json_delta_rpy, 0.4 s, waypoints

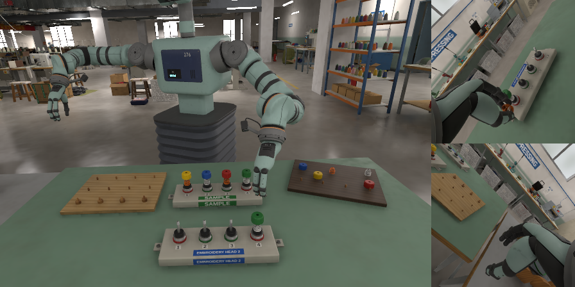R 429 -330 203, 0 -1 -100, 94 34 0, 50, tips 12 8 105, 20 71 106, 5 70 106. L 523 469 115, -1 -1 -100, -99 -12 1, 10, tips 12 -27 104, 21 -48 106, 5 -51 105. Base. Camera 1058 604 457, -84 -40 -37, -41 91 -3

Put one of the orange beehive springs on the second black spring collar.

{"right": {"position": {"x": 0.2, "y": -0.4, "z": -0.1}, "rotation": {"roll": 0.1, "pitch": -0.1, "yaw": 0.0}, "grip": 0.63, "thumb": {"thumb_x": 0.0, "thumb_y": -0.1, "thumb_z": 0.0}, "index": {"index_x": 0.0, "index_y": 0.1, "index_z": 0.0}, "middle": {"middle_x": 0.0, "middle_y": 0.4, "middle_z": -0.2}}, "left": {"position": {"x": 75.2, "y": -40.1, "z": -11.5}, "rotation": {"roll": 0.3, "pitch": -0.4, "yaw": -1.3}, "grip": 0.00, "thumb": {"thumb_x": 1.9, "thumb_y": -12.5, "thumb_z": -3.9}, "index": {"index_x": -1.8, "index_y": 6.9, "index_z": -2.3}, "middle": {"middle_x": -0.5, "middle_y": 5.8, "middle_z": -1.9}}}
